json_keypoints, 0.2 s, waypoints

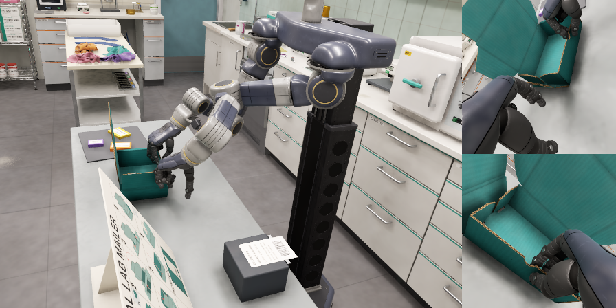R 502 -34 910, 5 0 -100, 100 5 5, 0, tips 15 39 124, 23 52 125, 2 50 124, -10 43 56, -22 41 51. L 501 194 951, 5 -1 -100, -62 78 -4, 61, tips 15 -5 125, 24 -73 126, 6 -90 125, -10 -40 66, -21 -39 60. Base. Camera 692 1060 1519, -33 -83 -46, -94 34 7
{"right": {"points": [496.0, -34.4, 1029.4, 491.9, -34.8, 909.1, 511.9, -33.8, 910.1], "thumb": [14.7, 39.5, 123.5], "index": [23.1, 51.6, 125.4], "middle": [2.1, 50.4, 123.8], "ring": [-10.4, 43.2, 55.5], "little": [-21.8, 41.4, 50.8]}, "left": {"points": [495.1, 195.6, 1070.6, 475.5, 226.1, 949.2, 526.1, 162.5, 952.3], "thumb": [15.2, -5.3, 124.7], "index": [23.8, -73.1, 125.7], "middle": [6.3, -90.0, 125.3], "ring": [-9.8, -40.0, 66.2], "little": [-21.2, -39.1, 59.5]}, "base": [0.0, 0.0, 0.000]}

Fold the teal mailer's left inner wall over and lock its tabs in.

{"right": {"points": [496.3, -34.4, 1029.0, 492.1, -34.8, 908.7, 512.1, -33.8, 909.6], "thumb": [20.1, 75.2, 103.0], "index": [18.2, 30.1, 114.3], "middle": [5.3, 38.6, 116.8], "ring": [-10.7, 43.6, 55.3], "little": [-21.4, 41.4, 50.7]}, "left": {"points": [501.4, 188.7, 1074.6, 491.6, 210.4, 952.4, 532.9, 158.3, 958.0], "thumb": [15.2, -16.3, 124.7], "index": [23.8, -73.6, 125.8], "middle": [6.3, -78.0, 125.3], "ring": [-9.9, -40.5, 66.5], "little": [-20.9, -39.2, 59.3]}, "base": [0.0, 0.1, 0.000]}
